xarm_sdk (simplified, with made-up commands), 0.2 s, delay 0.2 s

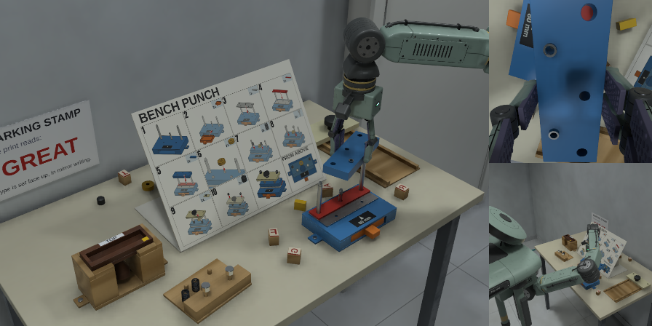R 704 -53 962, 0 -1 -100, 100 9 0, 57. Base. Camera 202 947 1657, 52 -65 -55, -79 -62 -1
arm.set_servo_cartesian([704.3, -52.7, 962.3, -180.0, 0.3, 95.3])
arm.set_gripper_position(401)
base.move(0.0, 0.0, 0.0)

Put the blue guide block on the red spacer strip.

arm.set_servo_cartesian([695.0, -25.3, 955.6, -180.1, -0.2, 76.8])
arm.set_gripper_position(322)
base.move(0.2, 0.0, 0.0)
